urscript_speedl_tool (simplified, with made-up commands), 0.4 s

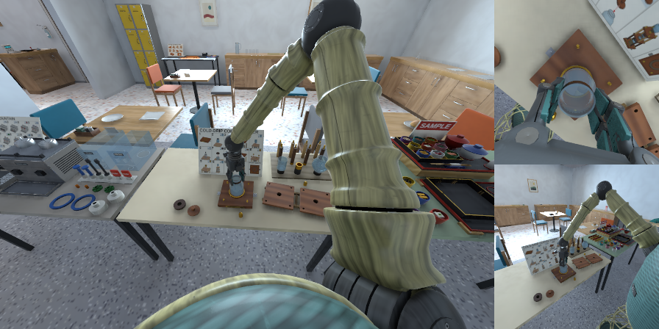R -59 637 620, -1 100 1, 89 0 45, 52. Base. Head -27 41. Camera 772, 0 66 76, 100 0 0

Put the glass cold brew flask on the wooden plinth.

speedl(in_tool([0.000, -0.001, 0.023, 0.00, 0.00, 0.00]), a=5)
rq_move(141)
set_base([0.000, 0.000, 0.000])
set_head([0.00, 0.00])
